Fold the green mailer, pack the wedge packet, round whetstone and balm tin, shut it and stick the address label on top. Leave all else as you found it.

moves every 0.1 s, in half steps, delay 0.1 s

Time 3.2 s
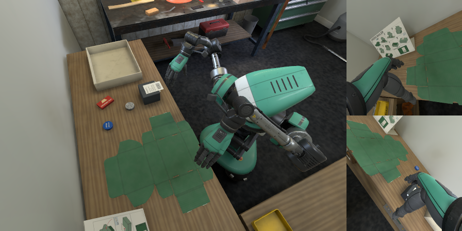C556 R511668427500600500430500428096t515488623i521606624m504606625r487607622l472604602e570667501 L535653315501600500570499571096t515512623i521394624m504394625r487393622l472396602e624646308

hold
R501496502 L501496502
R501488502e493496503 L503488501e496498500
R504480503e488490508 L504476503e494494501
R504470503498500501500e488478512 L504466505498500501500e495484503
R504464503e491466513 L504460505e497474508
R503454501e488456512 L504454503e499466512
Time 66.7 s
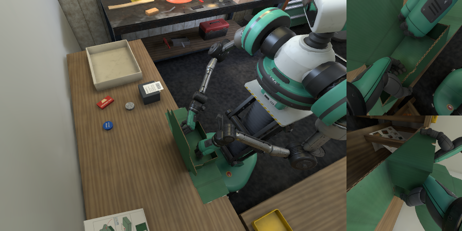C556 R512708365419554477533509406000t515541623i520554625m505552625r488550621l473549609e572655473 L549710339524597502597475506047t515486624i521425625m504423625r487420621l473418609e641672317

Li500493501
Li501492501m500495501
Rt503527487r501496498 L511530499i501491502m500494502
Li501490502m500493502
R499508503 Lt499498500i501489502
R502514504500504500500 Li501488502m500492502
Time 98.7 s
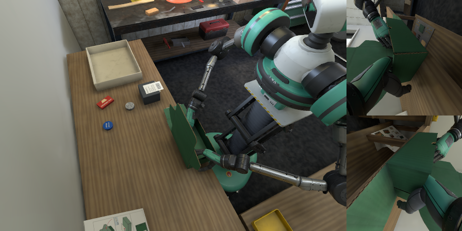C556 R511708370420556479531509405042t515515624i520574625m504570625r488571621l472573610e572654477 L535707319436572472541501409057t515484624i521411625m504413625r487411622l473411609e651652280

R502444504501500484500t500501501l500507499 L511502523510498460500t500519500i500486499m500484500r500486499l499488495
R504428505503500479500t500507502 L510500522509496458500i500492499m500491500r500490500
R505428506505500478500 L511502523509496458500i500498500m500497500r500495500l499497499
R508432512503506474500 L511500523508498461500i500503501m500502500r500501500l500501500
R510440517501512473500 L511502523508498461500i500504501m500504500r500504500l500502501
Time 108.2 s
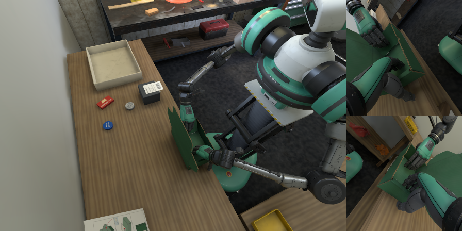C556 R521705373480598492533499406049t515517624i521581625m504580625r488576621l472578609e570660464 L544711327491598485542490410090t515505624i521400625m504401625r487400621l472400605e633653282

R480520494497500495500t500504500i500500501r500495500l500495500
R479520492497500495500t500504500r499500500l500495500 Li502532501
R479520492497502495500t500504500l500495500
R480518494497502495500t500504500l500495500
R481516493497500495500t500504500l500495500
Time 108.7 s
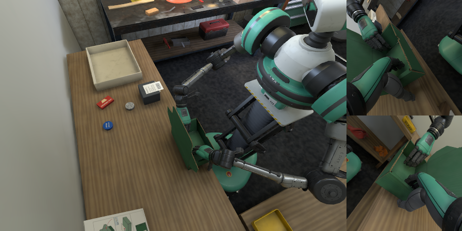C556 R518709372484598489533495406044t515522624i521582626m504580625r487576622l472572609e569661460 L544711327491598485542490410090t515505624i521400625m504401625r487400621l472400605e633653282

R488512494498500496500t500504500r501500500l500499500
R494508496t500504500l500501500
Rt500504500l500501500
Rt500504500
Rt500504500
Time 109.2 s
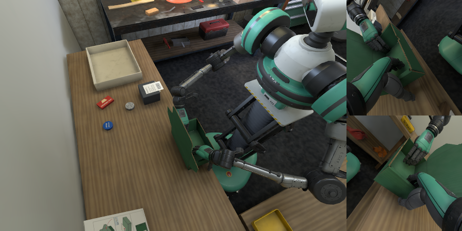C556 R516711372486598488533493406038t515528624i521581626m504580625r488577622l473571609e568661459 L544711327491598485542490410090t515505624i521400625m504401625r487400621l472400605e633653282

Rr499500500
Rt499503500
Rt499503500
Rt500503500
Rt500503500
Rt501505498i500496499m500498500l500506500
Rt502520492i500488498m501494499r501497500
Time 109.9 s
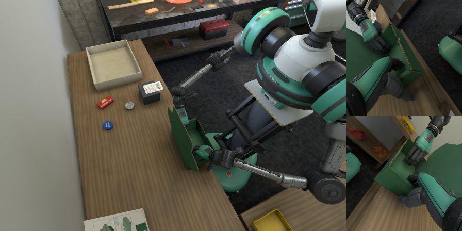C556 R516711372486598488533493406032t515534625i521581626m504580625r487577622l473572609e568661459 L544711327491598485542490410090t515505624i521401625m504401625r487400621l472400605e633653282

Rt504533484i499481497m501490498r501495499l500504500
Rt505535481i499481496m501489497r501495499 Li502532501
Ri499482496m500489497r500495499l500498500
Rt504531483i500481496r500495499
Rt504529484m500490498r500494499
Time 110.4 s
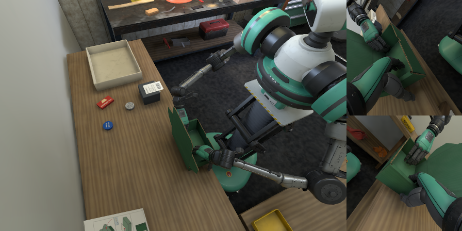C556 R516711372486598488533493406019t516541622i521575625m504576624r488575621l473577609e568661459 L544711326491598485542490410088t515505624i521405626m504401625r487400621l472400605e633653282

Rt502520491i500489498m500494499r500497500 Li502525500
R498498492503500496500t500503499i499499500m500501500r500501500 Li502522500
R499498489503500492500t500494502i499505501m500505501r500504500l500501500 Li502515500
R498498490t500493501i500506500m500505500r500504500l500503500 Li502508501
Rt500494501i500506500m500505500r500504500l500504500 Li502501501
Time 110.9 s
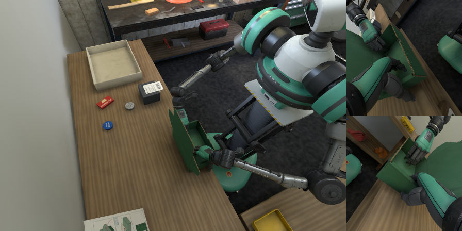C556 R516711371489599489533493406014t516544621i520572625m504574624r488574621l473576609e567661457 L544711326492598483542488410079t515506624i521424626m504401625r487400621l472400605e633653282

Rt500494501i500505500m500504500r500504500l500504500 Li503491502
Rt499484502i500505501m500504501r500504501 Li503483501
Rt499482502i500502501m500502501r500501501l499500500 Li503477500
Rt499484502i500500501m500500501r500499501l499498500 Li503473499m501500500
Rt500490501i500497500m500497500r500497500l500497500 Lt500499501i503469498
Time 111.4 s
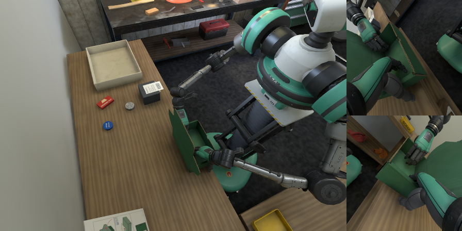C556 R516711371490599489532493406037t515527624i521579625m504579625r488579621l473579609e566661457 L544711325492598482541486410078t515506624i521427627m504399625r487400621l472400605e632652282

Ri500496500m500496501r500497500l500498500 Li503464496
Rm500496500 Li503461494
Li503458492m500501500
Rt500499500 Lt500500499i503456490
R493504499 Li503455488
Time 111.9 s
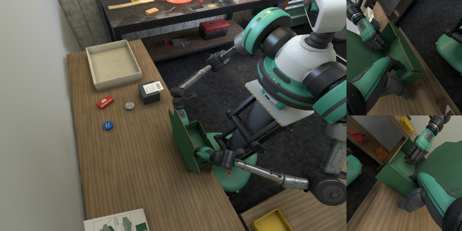C556 R516711370489599489533493406040t515520624i520575625m504575625r488575622l473577609e567661457 L545710324493598481541486410079t515505625i521421627m504401625r487400621l472400605e633652282

Li503453486
R493504499 Lt500501500i503452485
Li503452485
hold
hold
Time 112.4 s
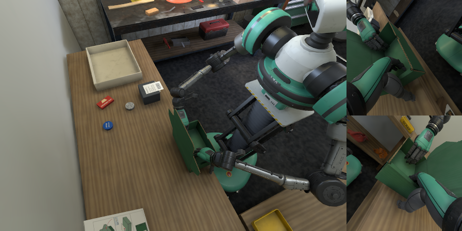C556 R516711370489599489533493406040t515519624i520575625m504574625r488575622l473577609e566661457 L545710323493598481541486410083t515506624i520415625m504401625r487400621l472400605e633652281

hold
Li500507504
Rt500504500i501495500m500495500r500495500l500495500 Li498523512m501495504
Li498526512m501493504
Rt500504500i500495500r500495500l500495500 Li499521508m501491504
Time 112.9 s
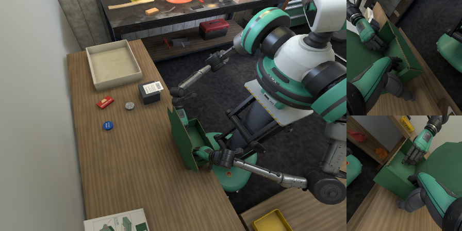C556 R516711371490599489532493406037t515521624i521573625m504572625r488573622l473575609e566661457 L544712325491598482541487410095t515506625i522382619m504408622r487400621l472400605e633653282

Rt500504500i500495500m500495500r500495500l500495500 Li499523507m501489504
Rt500504500i500495500r500495500l500495500 Li499525507m501487504
Rt500504500i500495500m500495500r500495500l500495500 Li500527507m501484504
Rt500504500i500495500m500495500r500495500l500495500 Li500527506m501482503
Rt500504500i500495500m500495500r500495500l500495500 Li501526505m501480501
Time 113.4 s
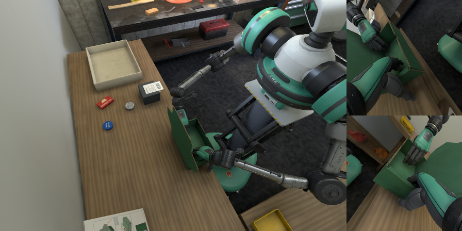C556 R516711371490599489532493406024t515527624i521565625m504565625r488565622l473567609e566661457 L544711325491598483541488410090t515506625i520394623m504409626r487400621l472400605e633653282

Rt500504500i500495500m500495500r500495500l500495500 Li501524504m501479500
Rt500504500i500495500m500495500r500495500l500495500 Li502523503m501478499
Rt500505500i500495500m500495500r500495500l500495500 Lm501477498
Rt500499500i500494500m500495500r500495500l500495500 Li502520502m501478497
Ri500494500m500495500r500495500l500495500
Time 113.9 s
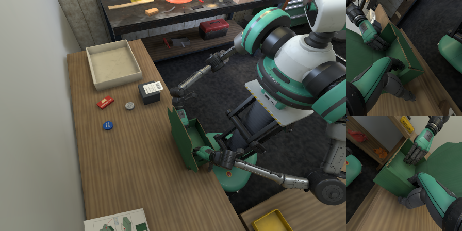C556 R516711371490599489532493406012t515531625i521558626m504558625r488558622l473560609e566661457 L544710325491598483542489410090t515506625i520403626m504399627r487400621l472400605e633652282

Ri500494500m500495500r500495500l500495500 Lm501488497
Rm500497500r500499500l500496500 Li502515501m500506500
Rt501516496i499493497m500497498r500498499l500495500 Lm499514502
Rt503530489i498486493m500494496r500495498l500496499 Li503513502m499515502
Rt505541480i498480488m501491494r501494497l501497499
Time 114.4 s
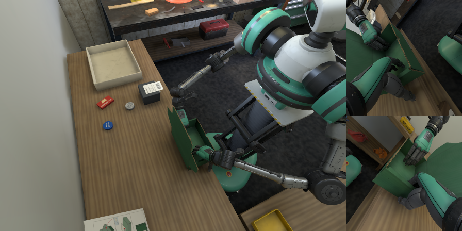C556 R516711370490599489533493406007t515531624i521552626m504554625r488554622l472554610e566661457 L544711326491598484541489410091t515506625i520405626m505394625r487400621l472400605e633653282

Rt505538481l502496498 Li503512502
Rt505538481i500480490m501491496r501495498 Li503511502
Li503510502
Rr500496498 Li504509502
Ri499480490r500495498
Li504508501m500501499
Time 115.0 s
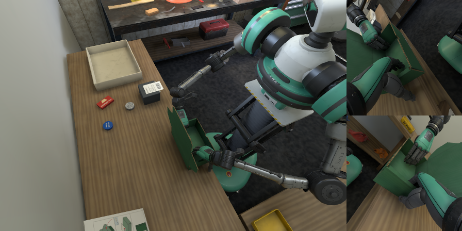C556 R516711371490599489533493406004t515533624i520551625m505552624r488553621l472553609e566661457 L544710325491598484541489410089t515506625i520404626m504400626r487400621l472400605e633652282

hold
Li504508501
Li504507501
hold
Li504506501
hold
Li504506501
Li504506501
Li504505501
hold
Li505505502
R496502497500502500500t504536482i499482491r501495498
R496502497497502512500t504533485i499484493m499492496l501497499 Li505504502
R497502499492502526500t503531486i499486493m499493496
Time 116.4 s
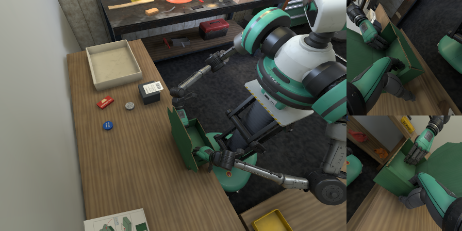C556 R516711371490599489533493406004t515533624i520551625m505552624r487553621l472553609e566661457 L544711325491598484542489410089t515506625i521402626m504401625r487400621l472400605e633652282

R496500500489502534500t503530488i500486494m500494497 Li504504501
R493500499489504536500t503528489
R490498498487504537500t503527489m501494497e543508526
R490498498487502537500i503486494
R488498499488502539500t502526490i503487494 Li504504501
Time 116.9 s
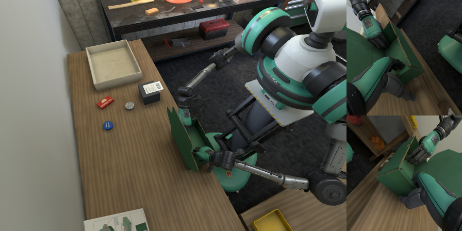C556 R516711371465592483533495406004t515533624i517551625m505552625r487553622l472553609e574662464 L544711325491598484542489410090t515506625i521401626m504401625r487400621l472400605e633652282

R489498501488504539500 Li505504500
R487498502488504539500t500526490i499489495
R487498502488502539500t499526490i499490495
R486496502488502539500t498525490
R486500502489502538500
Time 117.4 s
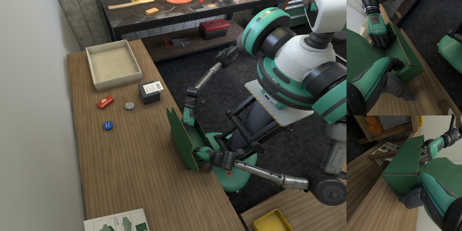C556 R514711370439576476534497406004t518533624i521552625m504553625r487553622l472553609e583663469 L544711324491598484542489410090t515506625i521400625m504401625r487400621l472400605e633652282

R484524503491502528500i499489496
R481548502493502519500 Li505504502
R482554504t500525490i498487495m500494497r501496498l500498500 Lm500500501
R490506498499500498500 L490504498501500497500
R490506498500498500500 Li506506502m501501501
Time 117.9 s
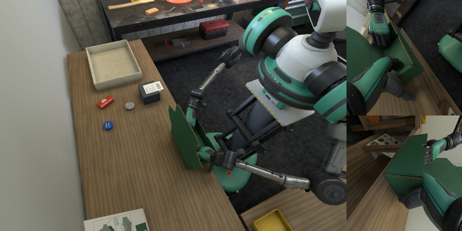C556 R514710370429567476530498405004t517533624i521552625m504553625r487554622l473554610e588664469 L545710324490598483543489410092t515506625i520399625m503400625r487400621l472400605e633652282

Li504506502m501501501
Ri501486494m501494497r500497499
Li500499500
Rt500523491i500488494m501495497 L502506499496500500500i498498499r500502500l500501500
R496506502496498506500t500511497i499494498m500498499r501499499l500499500 Lt500494500i497502499m500506500r500507500l500505502
